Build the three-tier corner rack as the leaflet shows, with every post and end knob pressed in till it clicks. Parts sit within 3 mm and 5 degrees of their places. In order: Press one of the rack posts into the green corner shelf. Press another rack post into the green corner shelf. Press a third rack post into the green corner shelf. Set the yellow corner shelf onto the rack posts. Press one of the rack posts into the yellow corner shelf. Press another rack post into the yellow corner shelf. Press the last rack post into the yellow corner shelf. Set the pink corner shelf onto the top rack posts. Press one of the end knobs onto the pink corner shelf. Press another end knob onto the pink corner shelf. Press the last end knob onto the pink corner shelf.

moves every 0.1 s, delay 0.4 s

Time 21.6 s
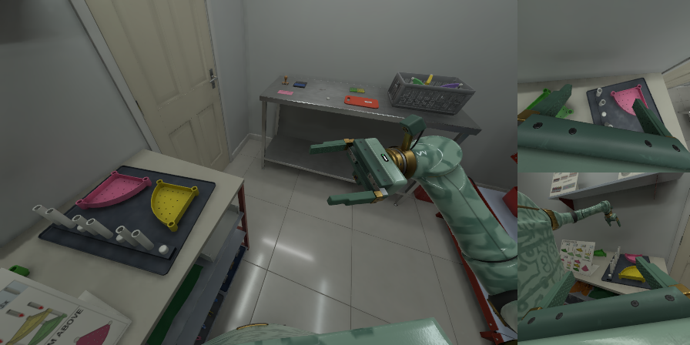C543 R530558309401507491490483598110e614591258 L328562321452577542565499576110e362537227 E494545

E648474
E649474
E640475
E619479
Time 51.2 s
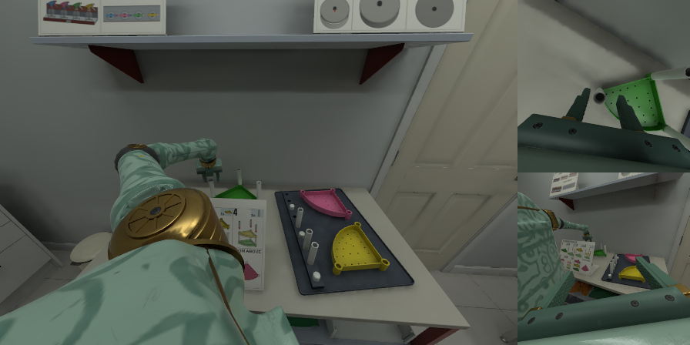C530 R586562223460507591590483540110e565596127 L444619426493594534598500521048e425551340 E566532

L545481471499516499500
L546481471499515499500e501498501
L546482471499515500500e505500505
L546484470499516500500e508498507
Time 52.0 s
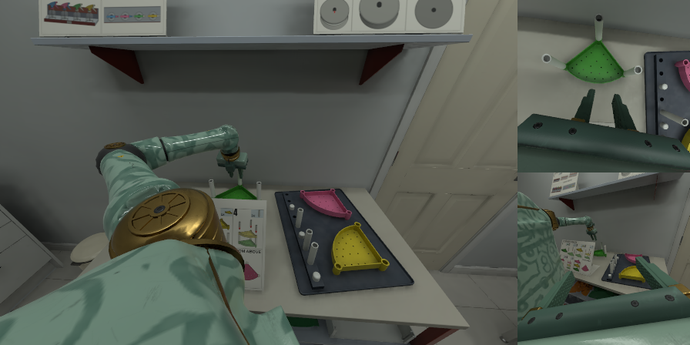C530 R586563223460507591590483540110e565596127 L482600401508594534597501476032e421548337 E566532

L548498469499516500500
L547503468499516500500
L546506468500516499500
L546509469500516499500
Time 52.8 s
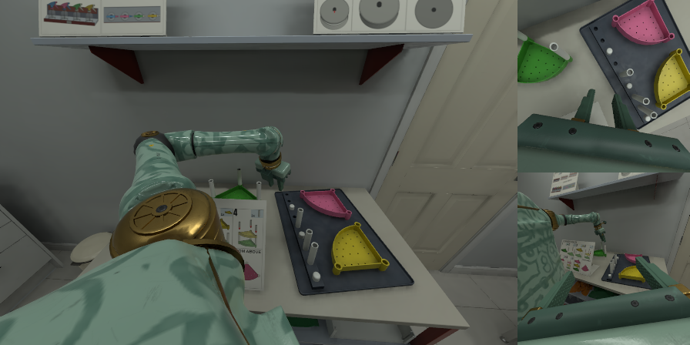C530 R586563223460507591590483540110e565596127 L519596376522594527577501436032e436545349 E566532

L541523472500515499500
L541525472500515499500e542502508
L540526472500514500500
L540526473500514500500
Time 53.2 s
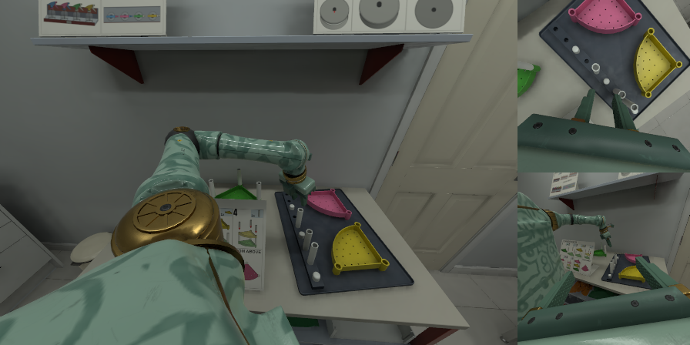C530 R586563223460507591590483540110e565596127 L539603363527594520559500419032e452545356 E566532

L540527472500514499500
L540527473500514499500
L539526473500514499500
L537525474500514499500
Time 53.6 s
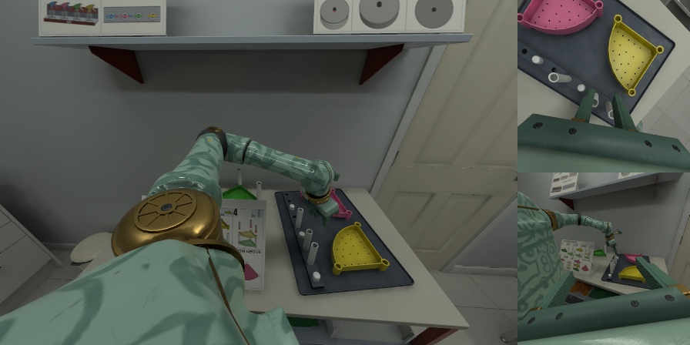C530 R586563223460507591590483540110e565596127 L557614350531594514541500409032e471546359 E566532

L533523477500512499500
L522521485500508500500
L511517493500504500500
L503510499
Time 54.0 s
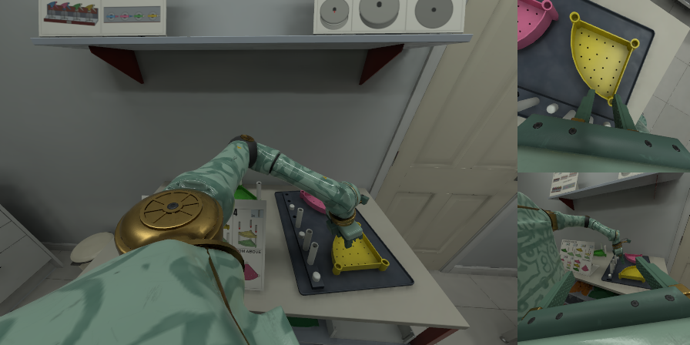C530 R586563223460507591590483540110e565596127 L576627336533594506518499402032e495554357 E566532

hold
L500499501
hold
L500501501
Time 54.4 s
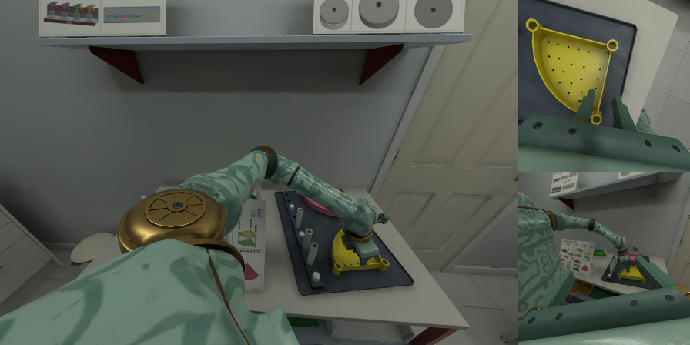C530 R586563223460507591590483540110e565596127 L584636331533594502507499400032e502558354 E566532

L498508501
L496516500501500500500
L496523499
L498526499
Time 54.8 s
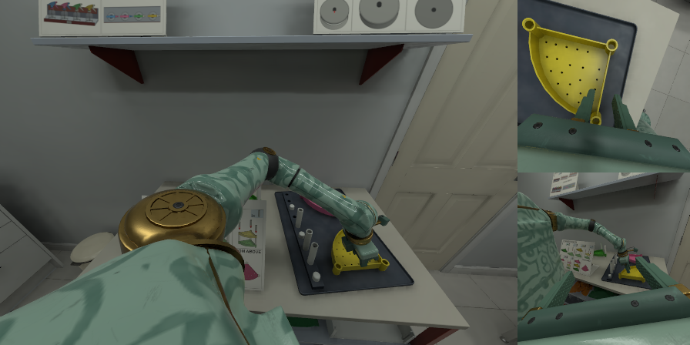C530 R586563223460507591590483540110e565596127 L584636331534594502508499400032e502558354 E566532

L499524500
L499519500e504507496
L499511500
hold
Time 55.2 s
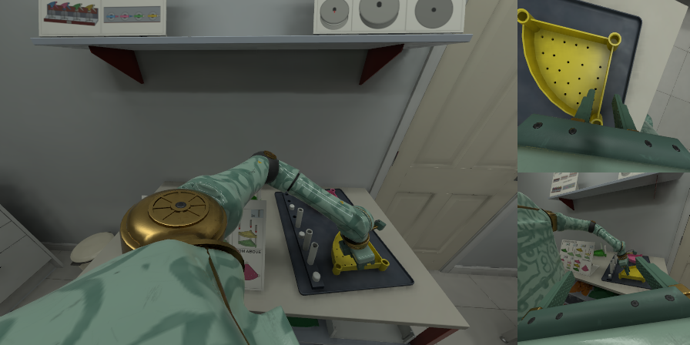C530 R586563223460507591590483540110e565596127 L583642331534594503508500400032e502561353 E566532

hold
L499499500500500500468
hold
hold
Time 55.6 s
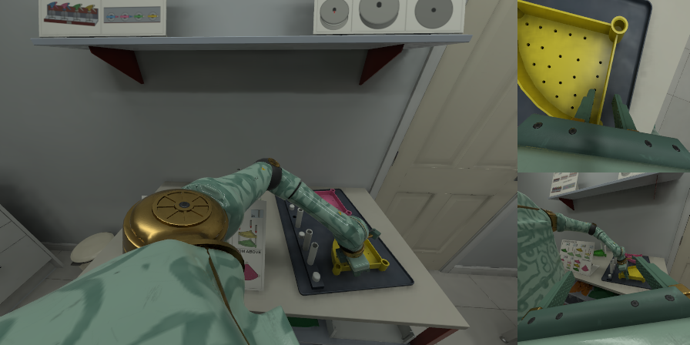C530 R586563223460507591590483540110e565596127 L583651331534594503508500400032e504565351 E566532

hold
L500498500
L500491500
L500481500
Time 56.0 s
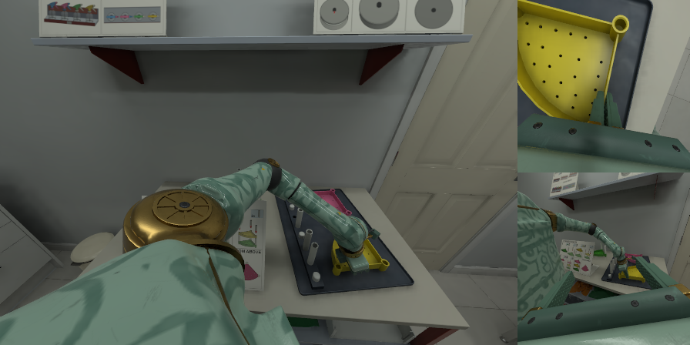C530 R586563223460507591590483540110e565596127 L583651331534594503508500400002e504565351 E566532

L500471500500499499500
L500463501
L497459503500498500500
L494459507501496500500
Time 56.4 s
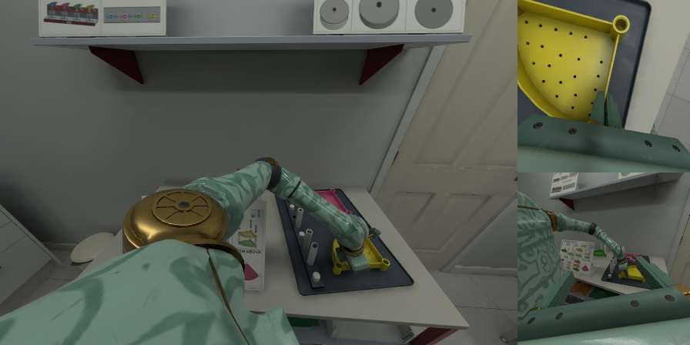C530 R586563223460507591590483540110e565596127 L583648331534594503508500400002e503564352 E566532

L489459512501492500500
L484460517500489500500
L478465523500485500500
L474471527500483500500e471483507
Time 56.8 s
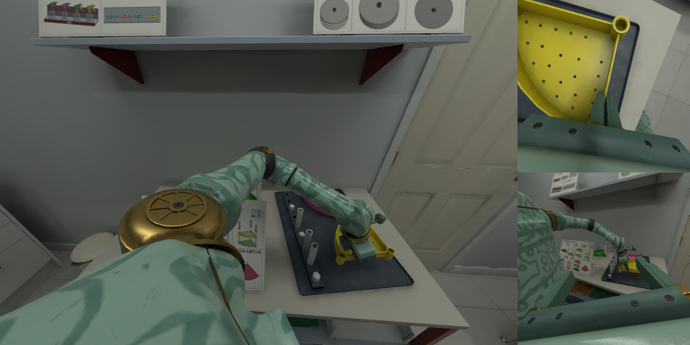C530 R586563223460507591590483540110e565596127 L582633332534594503511500401002e500558354 E566532

L471477529500482500500e471487505
L470483530500481500500e469490504
L470486531500480500500
L469489530500480500500
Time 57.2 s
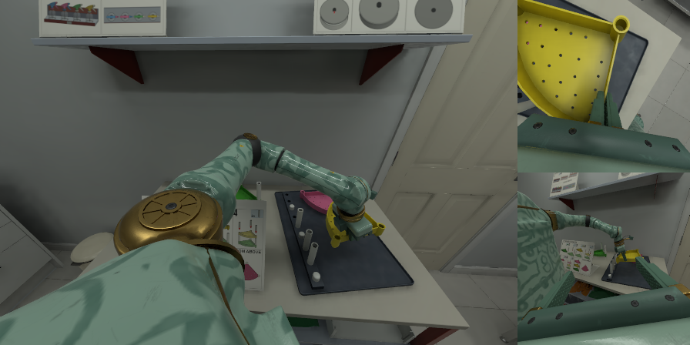C530 R586563223460507591590483540110e565596127 L574618340533594510529500404002e491550358 E566532

L469489530501480500500
L469490530501481500500
L469491530501481500500
L469492530501480501500
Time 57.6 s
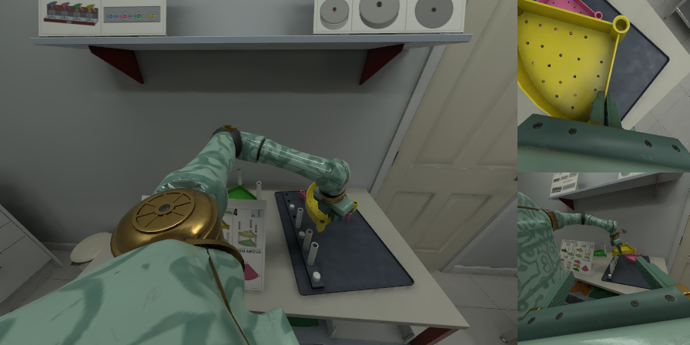C530 R586563223460507591590483540110e565596127 L562610353529594518555499416002e478545360 E566532

L469492530501480501500
L469493530500481500500
L469494530501481500500
L469496530501480500500
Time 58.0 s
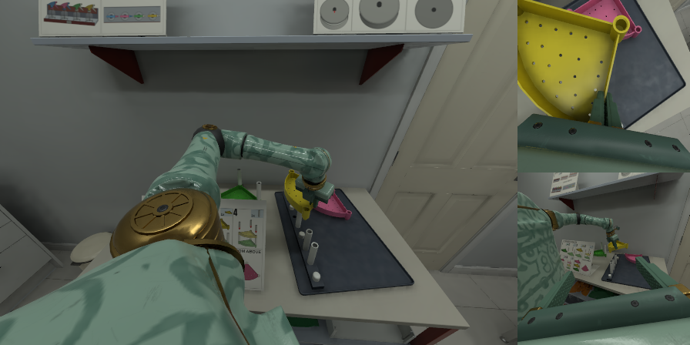C530 R586563223460507591590483540110e565596127 L549607366523594526576499435002e466545359 E566532

L469497529501481500500
L469498529501481501500
L469498529501481501500
L469499528500481500500
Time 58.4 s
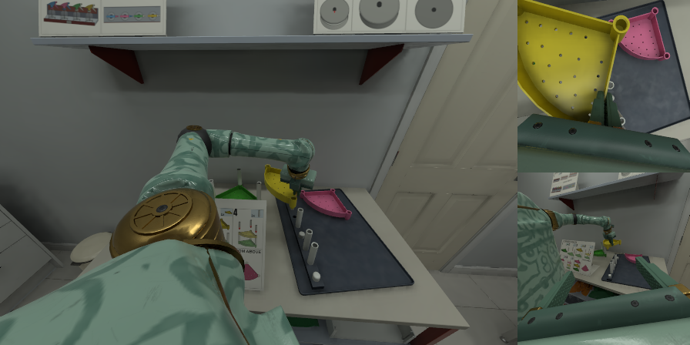C530 R586563223460507591590483540110e565596127 L536604379514594531592500460002e457545357 E566532

L469501528500481500500
L469502528501481501500
L469502528501481501500
L469502528501481501500
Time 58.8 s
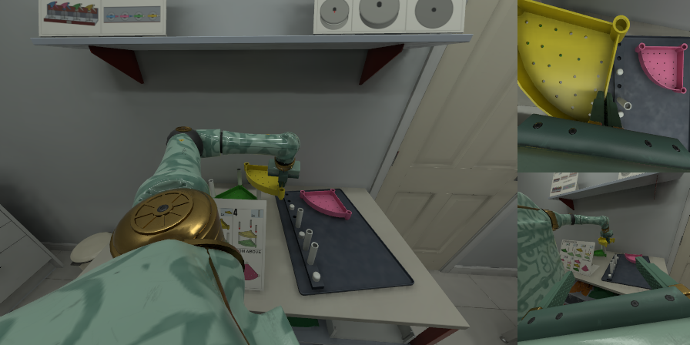C530 R586563223460507591590483540110e565596127 L523603392504594534599500488002e451545355 E566532

L469503528501481501500
L469503527501481501500
L469503527501481500500
L469503527501481500500
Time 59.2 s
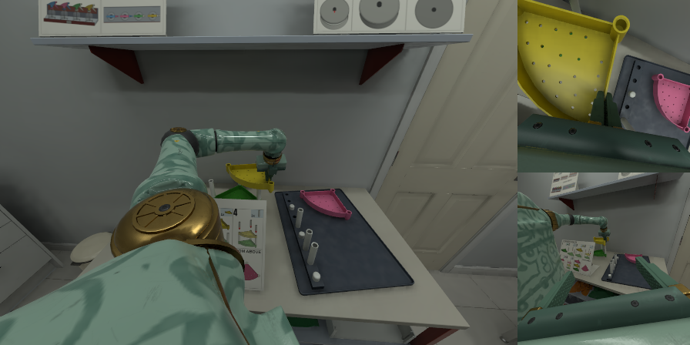C530 R586563223460507591590483540110e565596127 L509605404495594533599500517002e447545354 E566532

L471503525501482501500
L474503523501484501500
L481504517501488501500
L488505510501493501500
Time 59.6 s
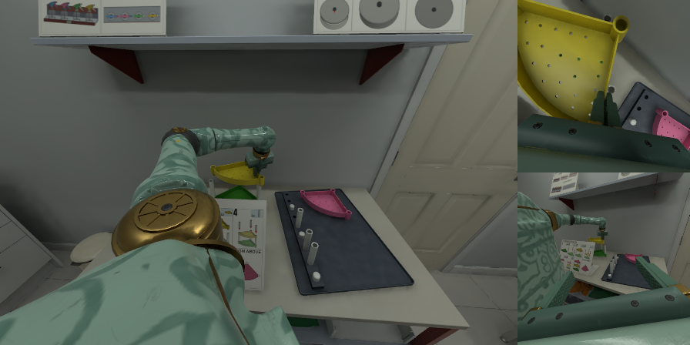C530 R586563223460507591590483540110e565596127 L494607418484594529588500548002e448545355 E566532

L495503505501497501500
hold
L500499499
hold
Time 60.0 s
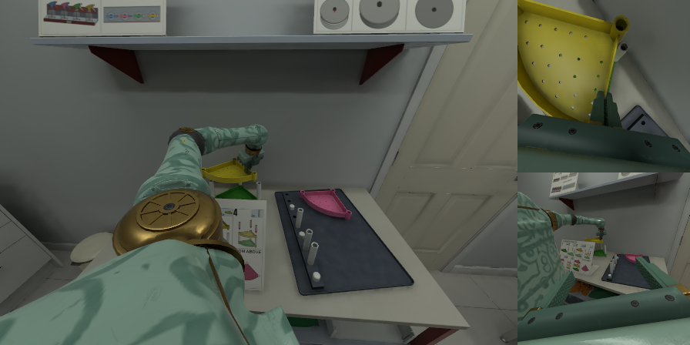C530 R586563223460507591590483540110e565596127 L486609425479594526578500563002e451546356 E566532

L501499500
L506501504
L511504507499500500500
L514506510499499500500
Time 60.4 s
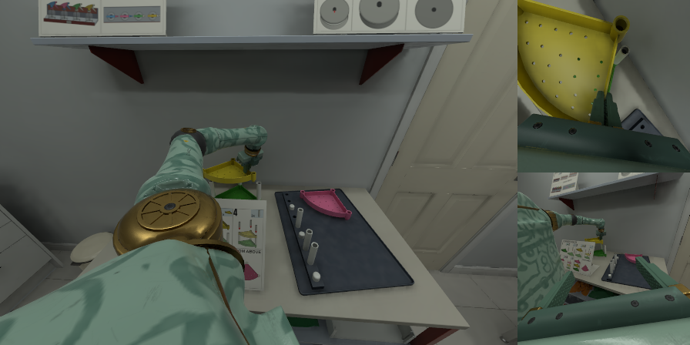C530 R586563223460507591590483540110e565596127 L486610426478594526577500564002e452546356 E566532

L514507511
L509507507500500500500
L503507502
L500507500
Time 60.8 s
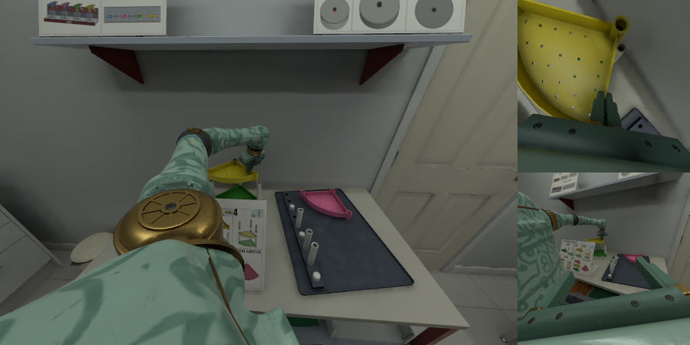C530 R586563223460507591590483540110e565596127 L490612429478594525576500565002e459547358 E566532

L500507500
L500507500
L499507499
L499506499
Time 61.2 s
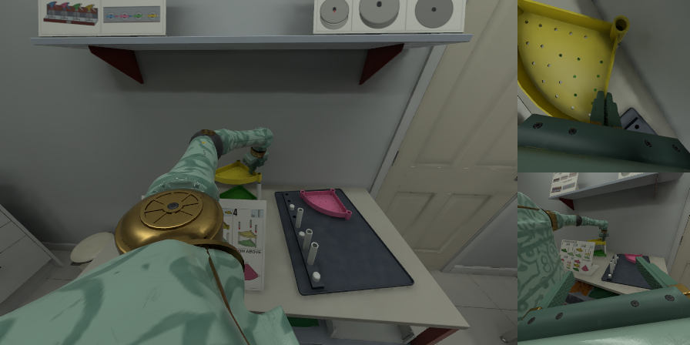C530 R586563223460507591590483540110e565596127 L492615431479595525576500565002e463548358 E566532

L499504500
hold
L500500499
hold
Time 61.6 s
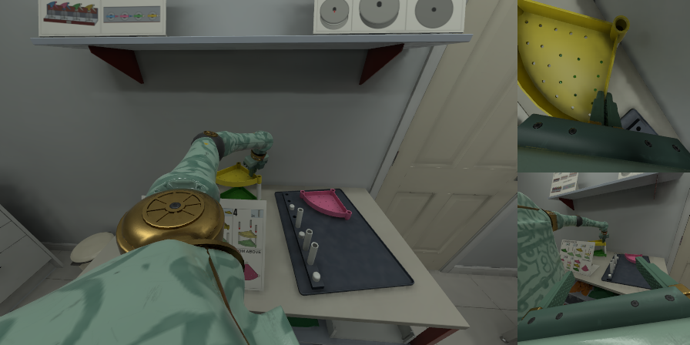C530 R586563223460507591590483540110e565596127 L492618431479595525576500565002e464549359 E566532

hold
L500500500500500500530
hold
hold
hold
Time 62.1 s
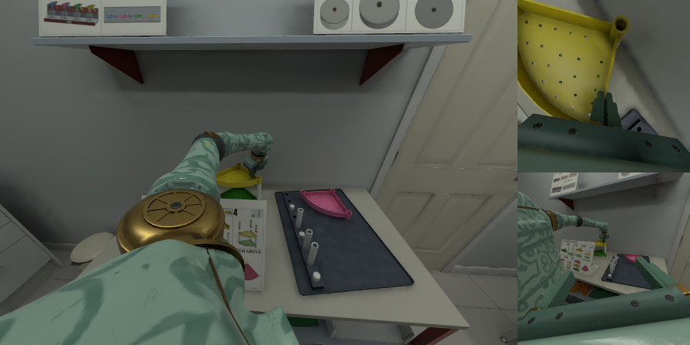C530 R586563223460507591590483540110e565596127 L492619431479595525576500565002e465549359 E566532

L499498500
L499492500
L500484499
L502473496501501500500
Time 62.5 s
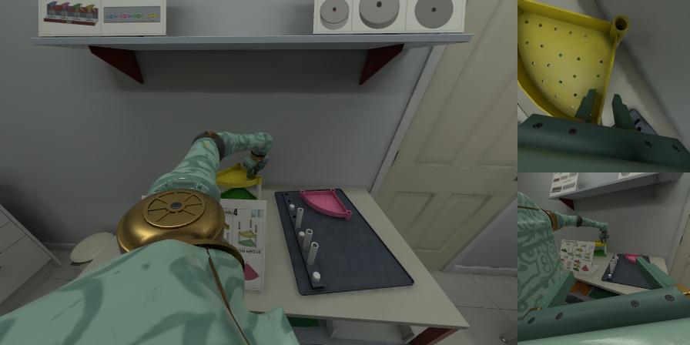C530 R586563223460507591590483540110e565596127 L492619431479595525576500565032e465549359 E566532

L506465491501503500500
L513468480501507500500
L521475469502511500500
L525480462502513501500
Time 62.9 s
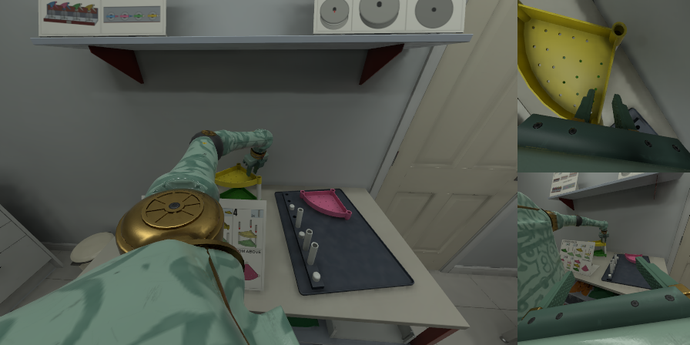C530 R586563223460507591590483540110e565596127 L493613430479594525577500564032e462547358 E566532

L527482459502514501516
L528485458502514501500
L528486457502515500500
L528490457502515500500
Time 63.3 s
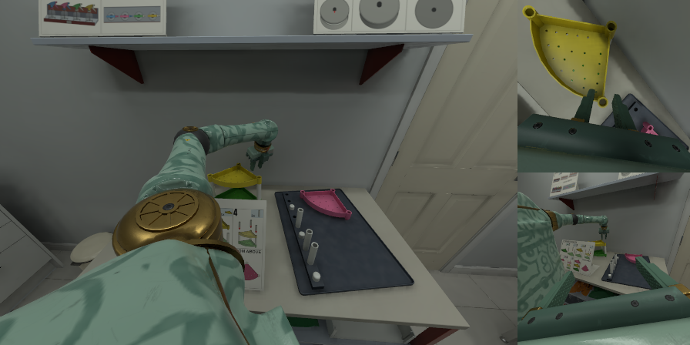C530 R586563223460507591590483540110e565596127 L499601421483594531584498554032e455545357 E566532

L529494456502515501500
L530499455502515501500
L530504455502516500500
L529510456502516500500
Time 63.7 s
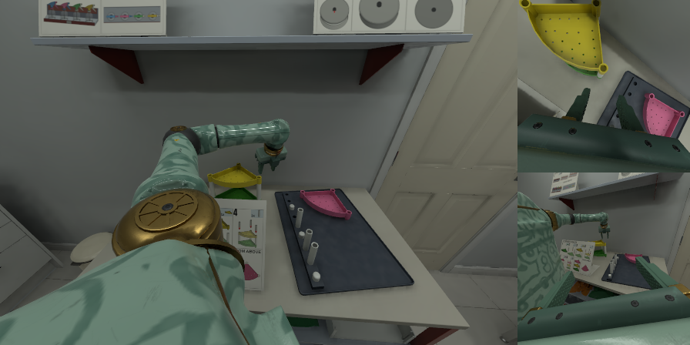C530 R586563223460507591590483540110e565596127 L512594400490591539595496532048e448544355 E566532

L528514456503515501500
L528518457503514501500
L527521459502514501500e525502507
L526524460502514501500
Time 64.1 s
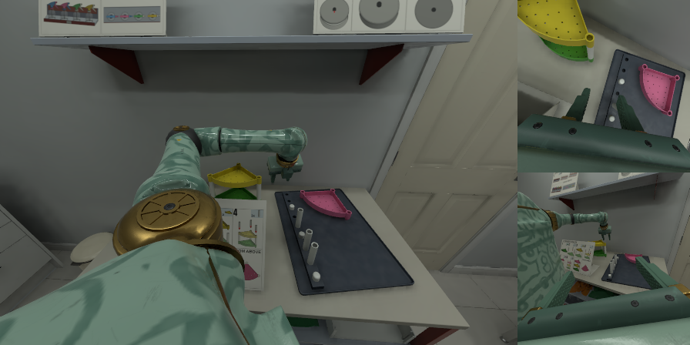C530 R586563223460507591590483540110e565596127 L522595384498590544599496512048e450544355 E566532

L525525461502514500500
L524528460502514500500
L524527462502513500500
L523525464502513500500
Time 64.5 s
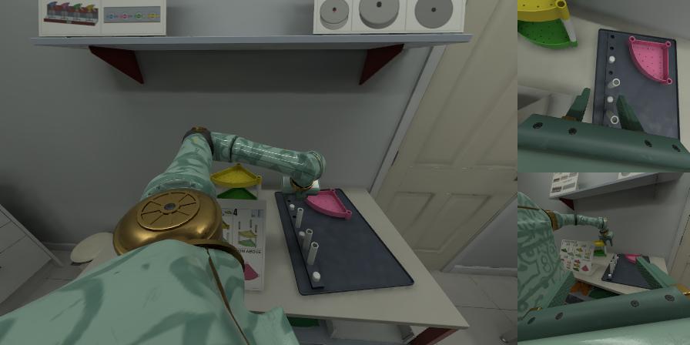C530 R586563223460507591590483540110e565596127 L534603366506587548600498491048e459546358 E566532

L520523468502511500500
L513520478502508500500
L506516489e513507498
L501509497e506501499
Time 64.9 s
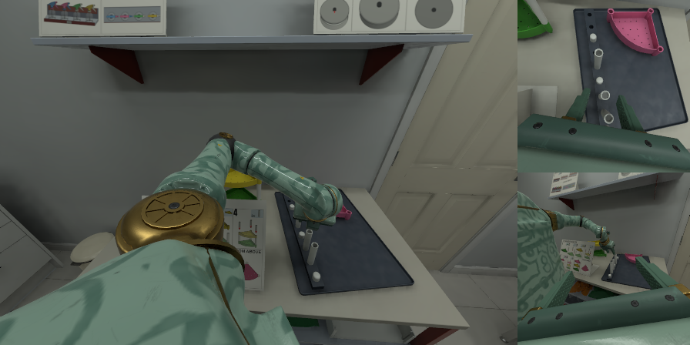C530 R586563223460507591590483540110e565596127 L545615349515586549596499471048e474550359 E566532

hold
hold
hold
L499507500
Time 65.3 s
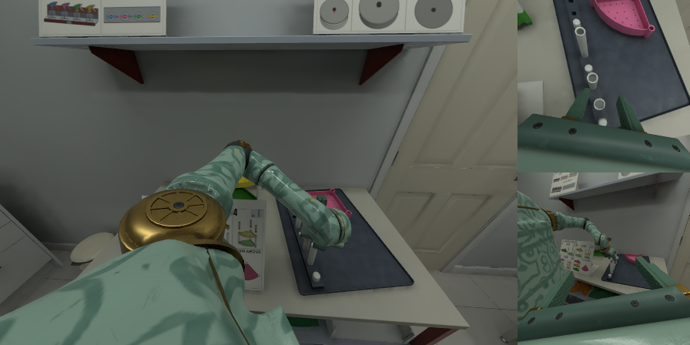C530 R586563223460507591590483540110e565596127 L549623341520585550593500463048e485555358 E566532

L499515500
L498524501
L498529501500501500500
L498525500
L499518500
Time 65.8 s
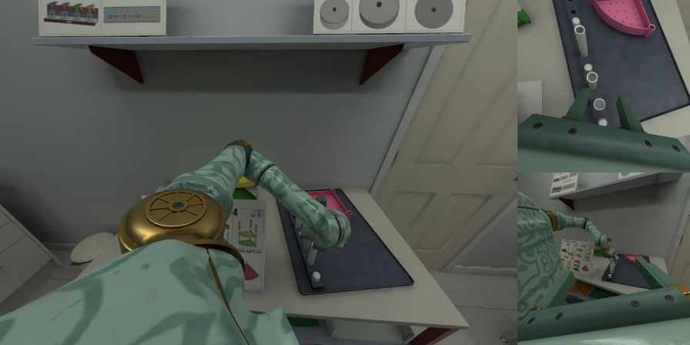C530 R586563223460507591590483540110e565596127 L549624341520585550593500463048e485555358 E566532

L499510500
hold
hold
L500499500500500500460
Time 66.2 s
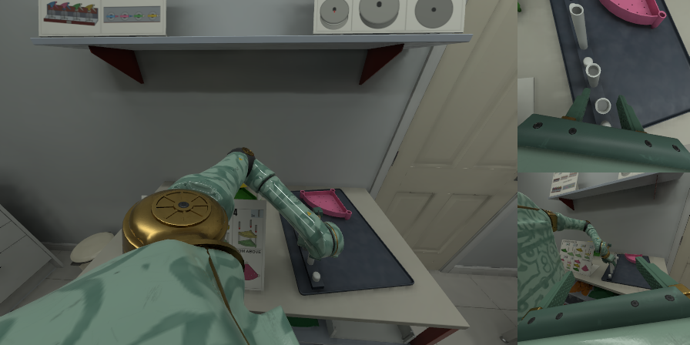C530 R586563223460507591590483540110e565596127 L549636342520585549593500462048e486561357 E566532

L500499500500500500460
L500499500500500500460
L500500500500500500490
L500498500500500500490
